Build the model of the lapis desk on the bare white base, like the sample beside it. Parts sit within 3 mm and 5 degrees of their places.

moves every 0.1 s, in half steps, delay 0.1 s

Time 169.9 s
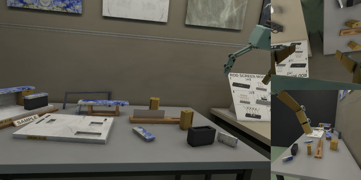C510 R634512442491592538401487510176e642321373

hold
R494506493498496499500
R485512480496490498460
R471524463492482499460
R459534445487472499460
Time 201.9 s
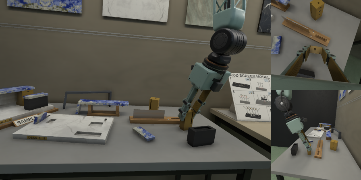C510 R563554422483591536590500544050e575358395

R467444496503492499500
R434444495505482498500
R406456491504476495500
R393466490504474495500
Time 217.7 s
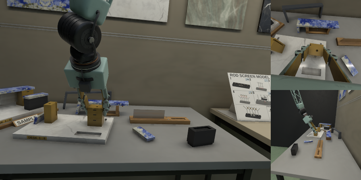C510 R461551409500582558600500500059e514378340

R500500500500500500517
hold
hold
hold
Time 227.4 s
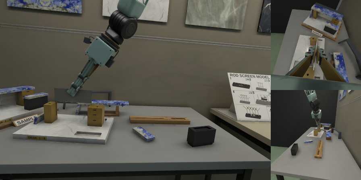C510 R436533414442582500501500600002e539368372

R501508498
R501510498
R500510500
R500510500
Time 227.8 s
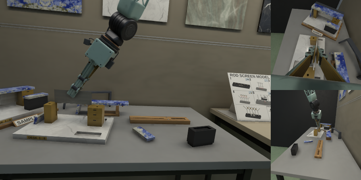C510 R436535413442582500501500600002e539369372

hold
hold
hold
R500510500
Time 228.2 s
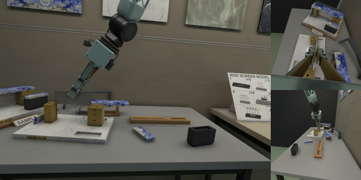C510 R436536413442582500501500600002e538370372

R500522500
R500534500
R500536500500500500500
R500536500
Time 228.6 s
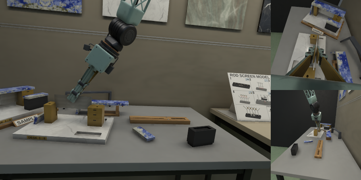C510 R436541413442582500500500600002e537372373

R500536500
R500528500
R502520501
R502516501
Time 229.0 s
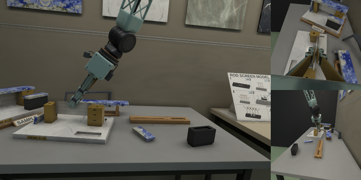C510 R436547413442582500500500600002e534377375

R500512500499500497500
hold
hold
R500502500
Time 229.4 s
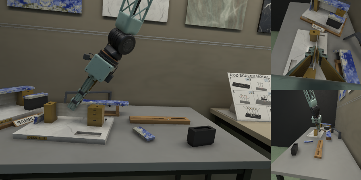C510 R436549413443582500500500600002e533379376

hold
R500502500500500500513
hold
hold
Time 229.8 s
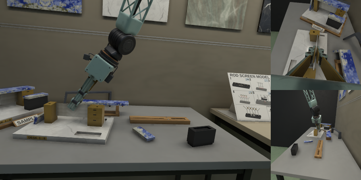C510 R436549413443582500500500600003e533379376

hold
R500496500
R506480501
R513460499
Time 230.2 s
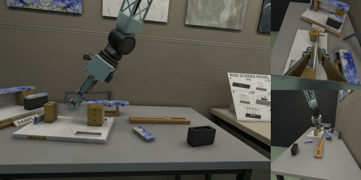C510 R436548413443582500500500600019e534378376

R529434500
R543422497500498500537
R570430494501496498500
R595452488499494497500
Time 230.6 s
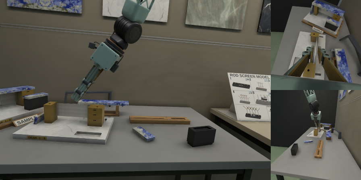C510 R443536413442582500500499600019e540369374

R608472484499492497500
R612484484498490499500
R614492480497490497500
R616496481497490497500
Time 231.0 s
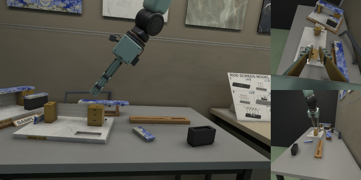C510 R464529410442582499495498600038e552357374

R613498482497490497500
R616500481497490497500
R616504481497490497500
R616504479497490497500
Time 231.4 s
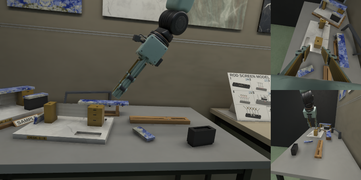C510 R487528407443582495490498599056e564350377

R614506480497490497500
R614508480498488495500
R616508481498488495500
R616510481498490495500
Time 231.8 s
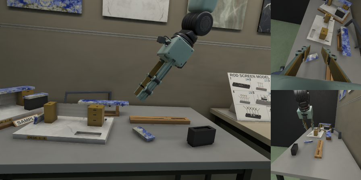C510 R511529403444582492483498599056e576346382

R616512481497490497500
R614512480497490497500
R613514482497490497500
R614516480498490495500
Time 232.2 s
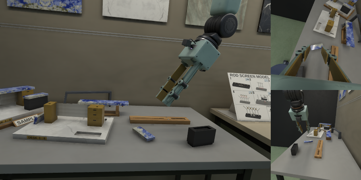C510 R534531399445583489478498597056e589345389

R615518479498488495500
R612520480498488495500
R609524481497490497500
R602528482497492497500
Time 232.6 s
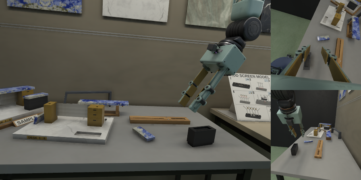C510 R559535395446583485471498596056e607347400

R584534483498492495500
R561536486498492495500
R529534489
R507530494
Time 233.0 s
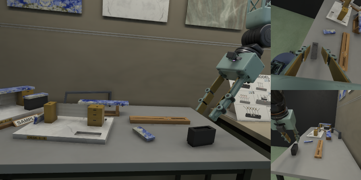C510 R572541392448583482467499594056e616353408

R497518497
hold
hold
hold
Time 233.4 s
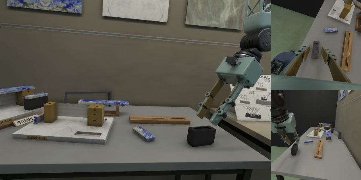C510 R572543391449584482466500594056e615354410

R496514498
R491528496
R485546495
R483554495
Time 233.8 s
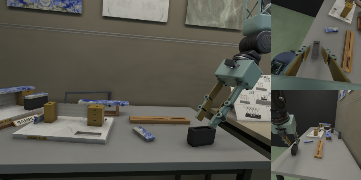C510 R571547391449584481466500594056e613357411

R485554495
R488544497
R493530497
R495520498
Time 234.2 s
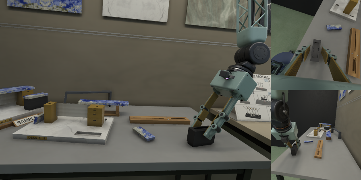C510 R568557390449584481466501594056e607368419

hold
hold
hold
R500500500502500501466
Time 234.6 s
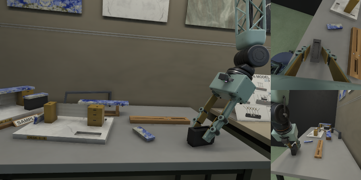C510 R567559390449584482466500594056e606371420

hold
R500500500500500500500
hold
hold
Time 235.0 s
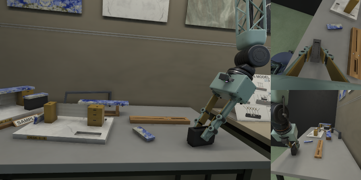C510 R567559390449584482466500594036e606371421

hold
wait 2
R498482499
R489464500500502500500
R461454498500504500500
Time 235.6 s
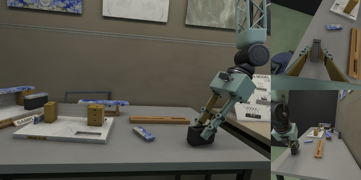C510 R567556390449584482467500594035e606367418

R427458496500506500500
R406466495500508500500
R397470496502510501500
R395474495501510503500
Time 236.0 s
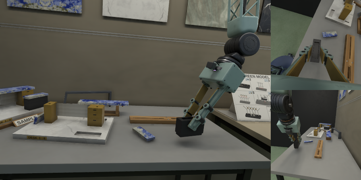C510 R552549389449585484471500596035e595360408

R393478494500510504500
R392480496500510504500
R392484496500510504500
R392484496501510503500
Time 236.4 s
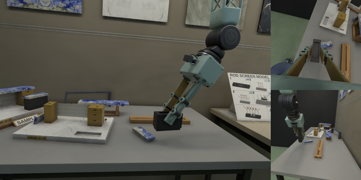C510 R530545388448585488477500597035e579356395

R394486497501512503500
R392488496501512503500
R392490496501510503500
R392492496501510503500
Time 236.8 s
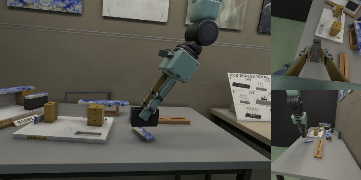C510 R508542388448585491485501599035e565354383

R392494496500512504500
R392498496503512503500
R392500496503510503500
R392504496501510503500
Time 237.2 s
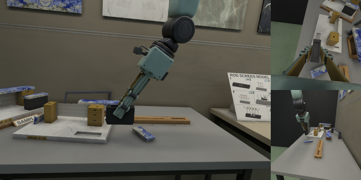C510 R483542387447585496492500600035e551356371

R394510497501510503500
R407520498501510503500
R422526498503508503500
R448536499502506505500
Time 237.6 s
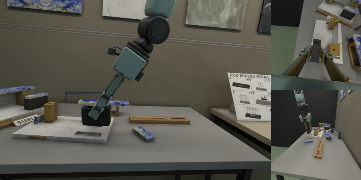C510 R466545386447585499498501600035e542360366

R473542501
R490536502
R501526503
R504514502
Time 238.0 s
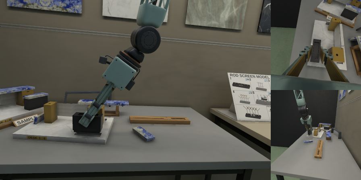C510 R460552386445584500500500600035e535368366

hold
hold
R500500500
hold
R500502500
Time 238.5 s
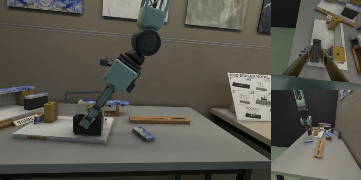C510 R460553386446584500500500600035e534369367

R500502500
R500506500
R500508500
R500510500
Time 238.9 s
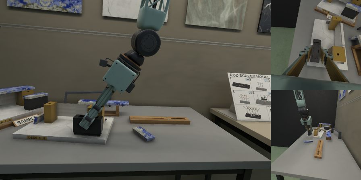C510 R460554386446584500500500600035e534370367

R500508500
R500508500
R500508500
hold
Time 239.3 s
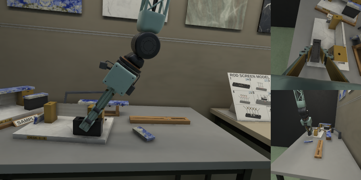C510 R460556386446584500500500600035e533371367

hold
R500502500500500500516
hold
hold
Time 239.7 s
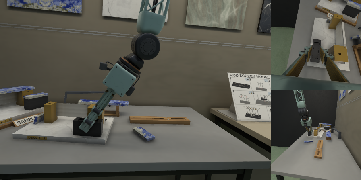C510 R460556386445584500500500600036e533372368

hold
R502496501
R506482501
R512460499
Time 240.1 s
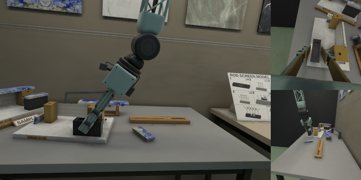C510 R460556386445584500500500600052e533372368

R520432500
R530414502498504499509
R546422505498514499500
R561444505500524500500
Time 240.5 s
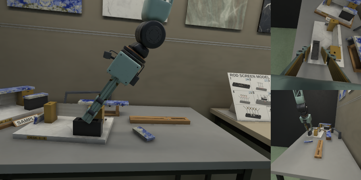C510 R464544386445584501501500600052e540361365

R565472507500530500500
R566490509501534498500
R565504511501536498500
R565512511501538498500
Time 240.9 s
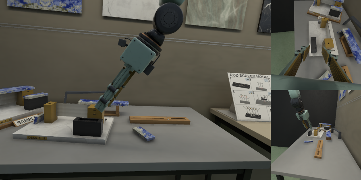C510 R477536388446583511521500598061e547352360

R567516512501538498500
R567520512501540498500
R567524512501540498500
R566526514501540498500
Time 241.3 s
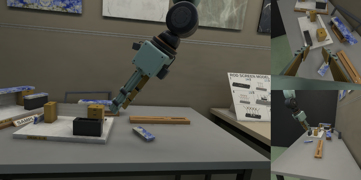C510 R490539390450583525545501589061e546352359

R566528514503540497500
R564532513503540497500
R562538512503540497500
R557538514501538498500
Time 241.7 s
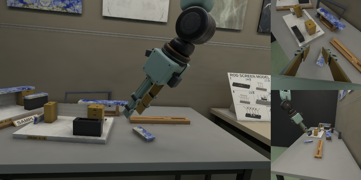C510 R504544392458583537568501574061e542356359

R549540513501534498500
R536540514503526497500
R519538511503516497500
R505530509
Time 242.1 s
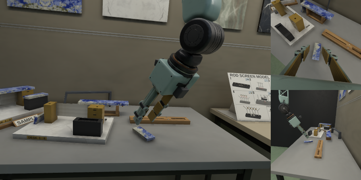C510 R514553395468583546583501556061e534366361

R500516504
hold
hold
hold
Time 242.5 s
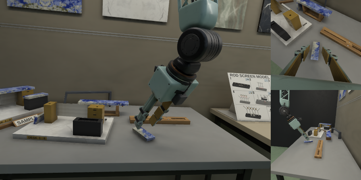C510 R514555396469583547584500554061e532368361

R496514505
R494528508
R493540510
R493540510
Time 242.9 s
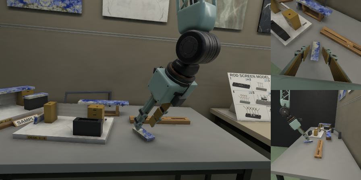C510 R514558397470583547584500554061e531370362

R494530508500500500500
R497522507
hold
hold
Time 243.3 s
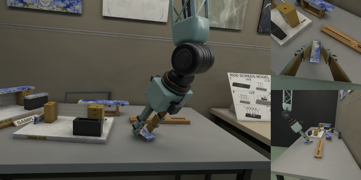C510 R512565399470583547584500554061e527377365

R500502500
R500500500500500500466
hold
hold
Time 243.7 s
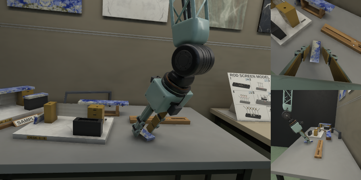C510 R512565399470583547584500554061e527378366

hold
hold
hold
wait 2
R500480500
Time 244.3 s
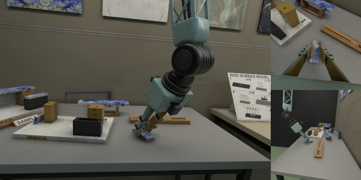C510 R512565399470583547584500554039e527377366

R496458498500498500500
R483428495500490500500
R465412491500480500500
R445410486498470499500
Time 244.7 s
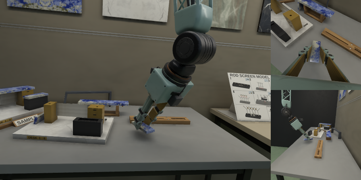C510 R510555398468583546581500558039e532370363

R433418483498464499500
R427434483497460501500
R425442482498458504500
R425450482498456504500
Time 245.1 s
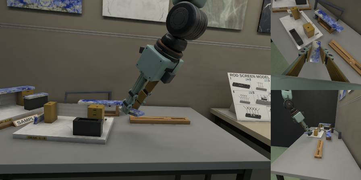C510 R495538394458583535562499578039e545351355

R425458482498456504500
R427466483498456504500
R427472483498458504500
R430480484498460504500
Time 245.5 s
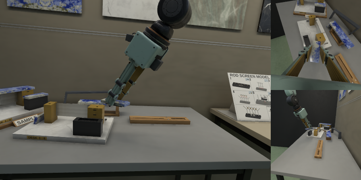C510 R482531391450583523540499592039e549347355

R435488484499462502500
R438500486499464502500
R441512485498466504500
R447534487498470504500
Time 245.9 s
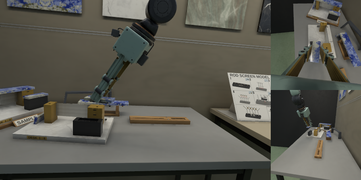C510 R468529388446584509516499599039e549348356

R457554489498474504500
R473564492499484502500
R488560497
R499544497499498502500
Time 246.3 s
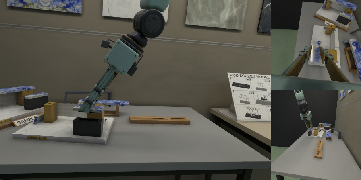C510 R461540386445583500500500600039e542357362

R500530500
hold
hold
R500500500
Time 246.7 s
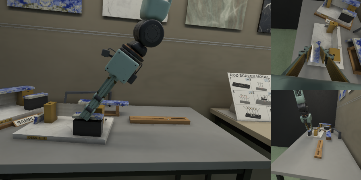C510 R461545386444583500500500600039e539363365

hold
hold
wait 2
R499502497
R499504497500502500500
